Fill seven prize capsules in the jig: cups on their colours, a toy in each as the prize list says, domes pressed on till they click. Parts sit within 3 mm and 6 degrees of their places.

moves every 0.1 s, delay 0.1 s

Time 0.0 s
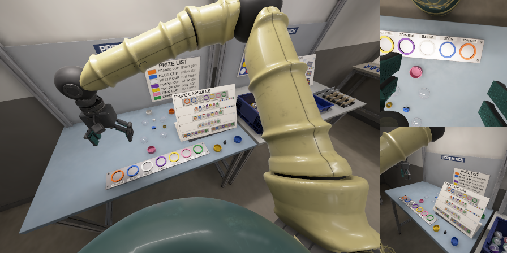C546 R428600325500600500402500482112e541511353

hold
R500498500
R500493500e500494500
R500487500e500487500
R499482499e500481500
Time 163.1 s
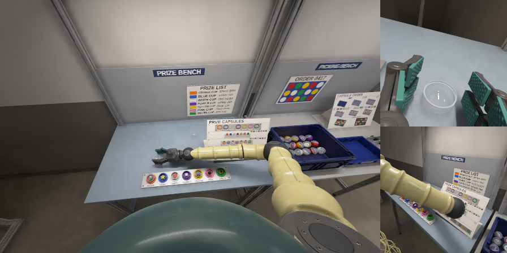C546 R444698365404527508508500600067e612647339

R499506500
hold
hold
hold
R500500500500501500478
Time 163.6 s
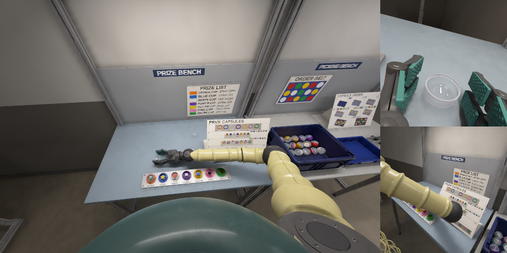C546 R444701365404527508508500600067e612650337

hold
hold
hold
hold
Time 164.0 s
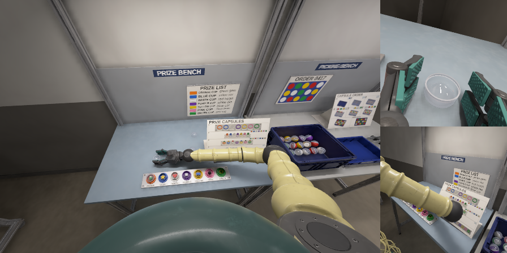C546 R444701365404527509509500600067e612649338

hold
hold
hold
R499498500
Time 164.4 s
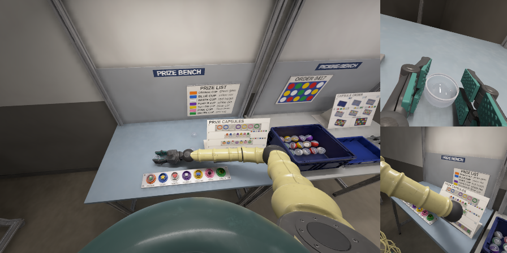C546 R444701365404527509509500600046e612649338

R499495500
R500493500
R500492499
R500493499
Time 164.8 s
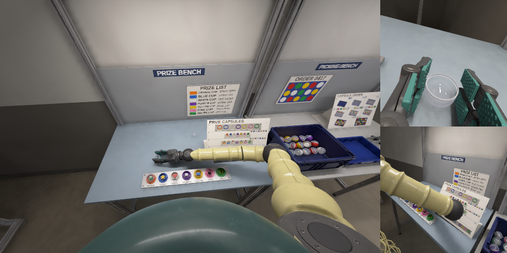C546 R444699365404527509509500600046e612647339

hold
hold
R499499500
hold
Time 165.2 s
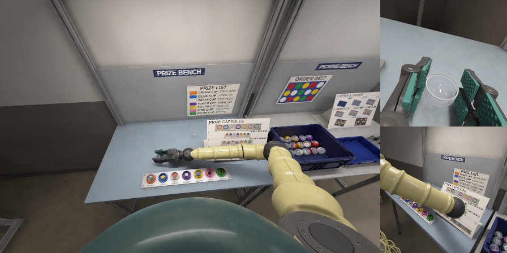C546 R444697365404527509509500600046e612644341

hold
R498499502500497496500
R496498503500494492500
R495498505500493490500
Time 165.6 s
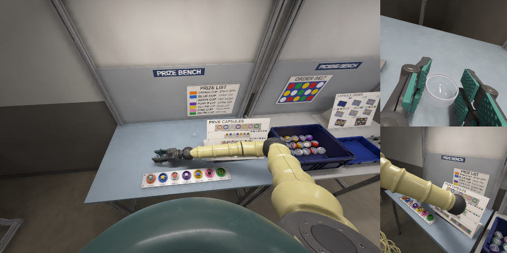C546 R443696365405530506506500600046e611641344

R495499505500493489500
R495497506500492488500
R496497506500492488500
R494496507501490485500
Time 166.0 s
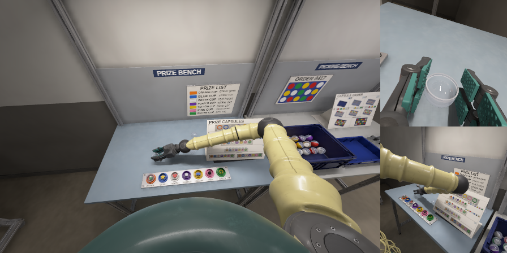C546 R441696367411545496495499600046e601619358

R492496508502487481500e454438528
R490495510503486479500e447438524
R489497509504485478500e443442519
R489496509506484477500e439446514
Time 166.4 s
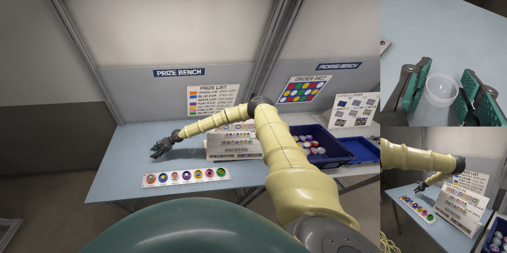C546 R437694371431570482473499596046e578589371

R489496509508484477500
R489496509509484478500
R488497508510484479500
R488498507511485479500
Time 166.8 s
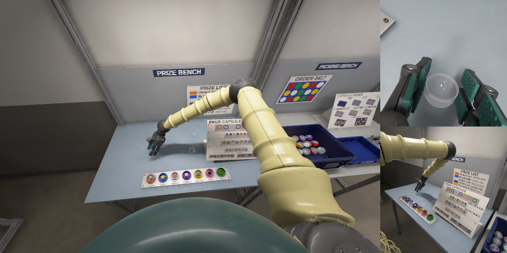C546 R432693375461590479451499587046e552572372

R489498508512485480500e433465491
R489498508514484481500e433468487
R489499507515484482500
R490500506515484482500
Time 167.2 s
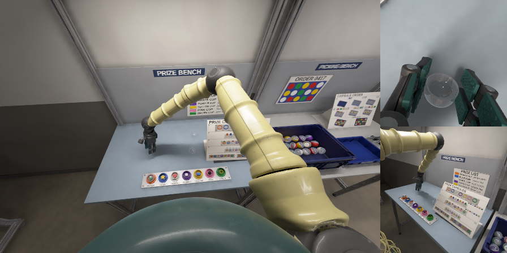C546 R428693379491599493432499574046e526559367

R490501506516484483500
R490502506518484485500
R490503505518484486500e450492478
R490502505519484487500e464502484
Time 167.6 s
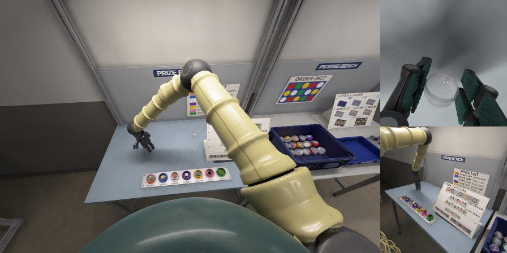C546 R424693382512597519417500555046e503553358

R491503506520484488500e471510488
R492505506521484490500e477514491
R491505505521484491500e480518493
R491505505521484492500e484521495
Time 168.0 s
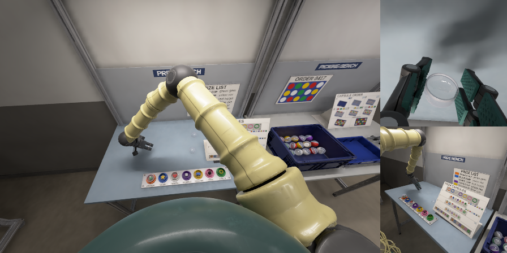C546 R421695385518584550406499535046e493558354

R491506505522484493500e487523496
R493507506522484494500e492528499
R492507506522484496500e496531501
R493506505520486498500e501530503
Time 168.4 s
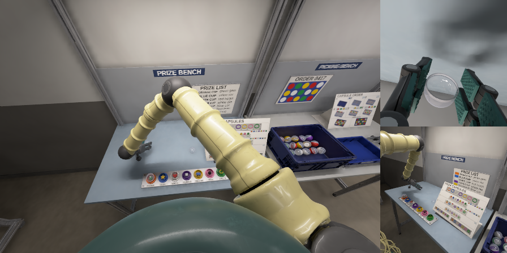C546 R418696389510562578401500512046e490569353

R494506502515489499500e506528505
R496507500509493500500
R498510499504497500500
R499508499
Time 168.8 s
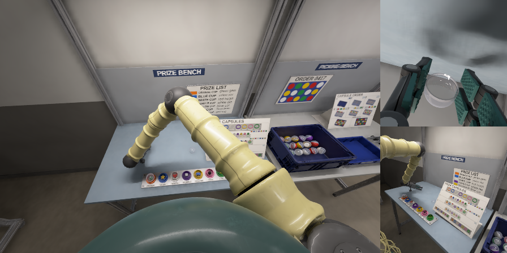C546 R416699390501550587400500502046e491576354

R499505498
hold
R501500499
hold
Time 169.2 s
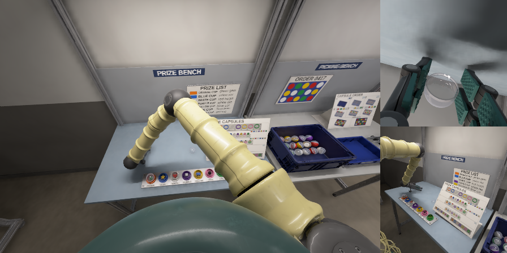C546 R416701389501550587400500501046e490578354

R500500500500500500526
hold
hold
hold
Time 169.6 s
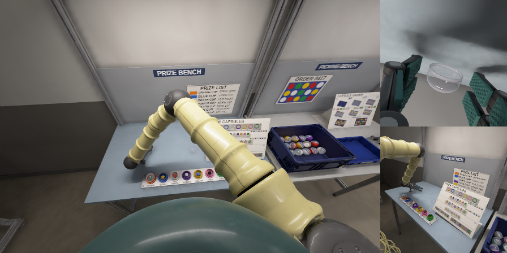C546 R416701389501550587400500501072e490578354

R500495499
R500486499
R500481500496500500500
R500481500490499500500
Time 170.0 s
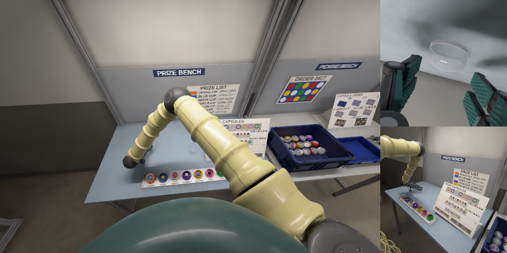C546 R416697389501550586400500501072e491576354

R501483501483498500500e557506528
R501485501476498500500
R504487505472497500500
R500487503472496501500e531480510
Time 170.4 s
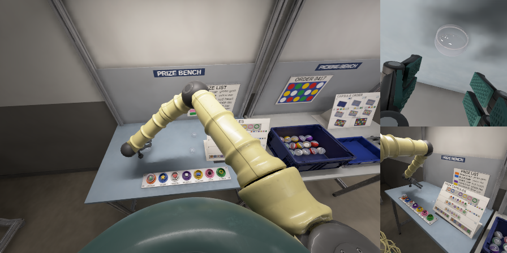C546 R416690389499576565400501498072e511572364

R498489500472497500500e528488508
R498490501472497500500e529504509
R500495505472497499500
R500500510472497499500
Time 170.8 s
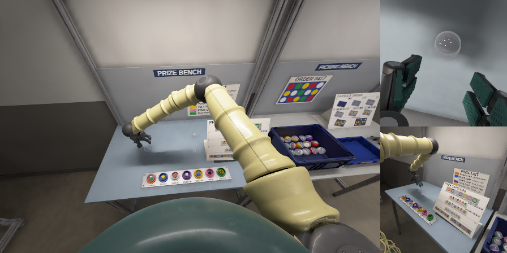C546 R416685391499596529400501493072e522572368

R498503509475497499500
R497504507481498499500
R498503504489499500500
hold
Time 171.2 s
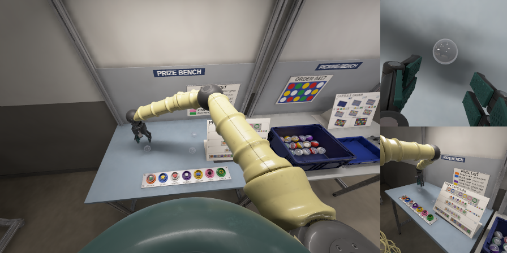C546 R416686394500600501401500490072e524582368

hold
R500500499500500500500
hold
hold
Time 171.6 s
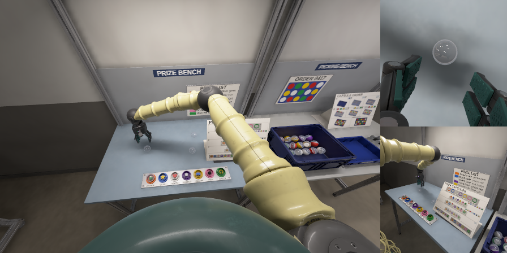C546 R416687394500600500401500490072e524583368

hold
hold
hold
R500500500
hold
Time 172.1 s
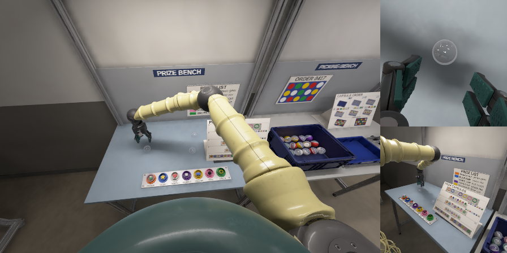C546 R416687394500600500401500490072e524583368

hold
R502506496500500500494
R503513491
R504522486
R504526485
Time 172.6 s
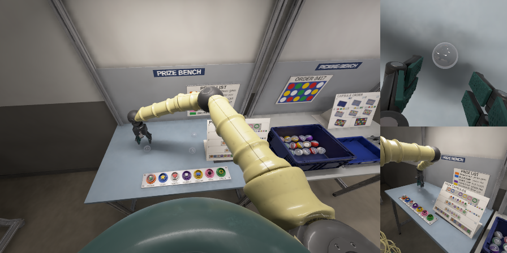C546 R417691391500600500401500490066e525585368

R503525489
R501522494
R501519498
R501515499
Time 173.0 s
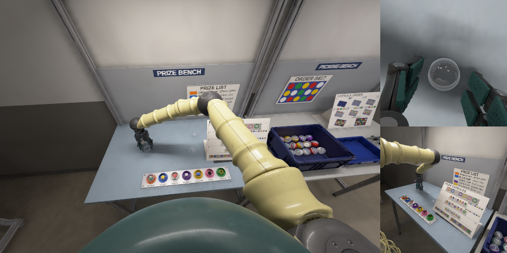C546 R418700388500600500401500490066e524589368

R500509500
hold
R500499500
hold
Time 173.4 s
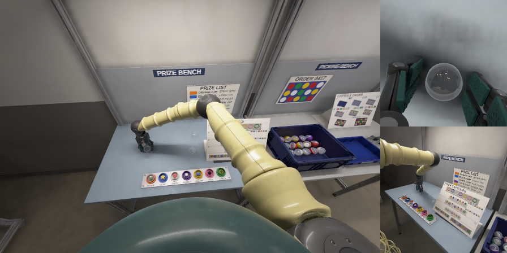C546 R418705387500600500401500490066e524592368

hold
hold
R500499500500500500479
hold
hold
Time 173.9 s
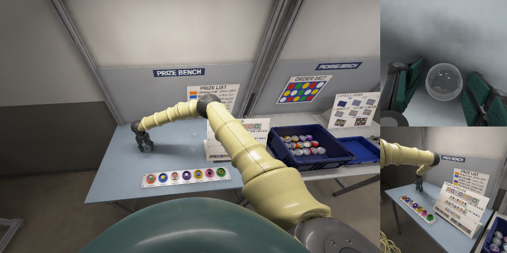C546 R418704387500600500401500490064e524592368

hold
R500499500500500500497
R500497500
R500493500
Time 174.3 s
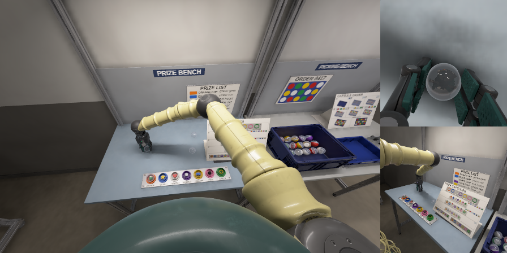C546 R418704387500600500401500490044e524592368

R500490500
R500489500
R500493499
hold
